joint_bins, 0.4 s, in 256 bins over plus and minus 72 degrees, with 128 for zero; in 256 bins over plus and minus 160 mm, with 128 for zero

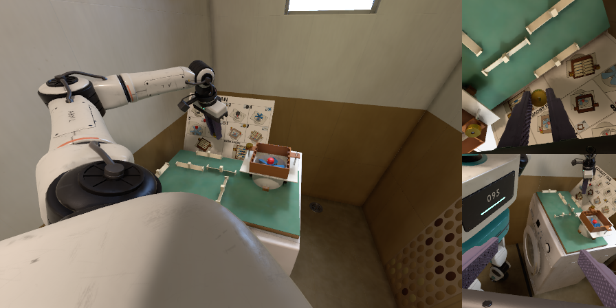R joints 94 54 -52 101 -35 92 -47, 334 -118 442, -26 77 -58, 92 38 8, 128. L joints 68 106 -65 97 -97 77 13, 346 668 182, 24 25 -94, -35 92 16, 23. Torso joints 402. Base. Head 63 36. Camera 110 78 537, 37 72 -58, 89 -46 0

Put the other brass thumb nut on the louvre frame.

128 128 128 128 128 128 128 255 127 107 139 131 116 142 211 0 128 128 128 128 128 128
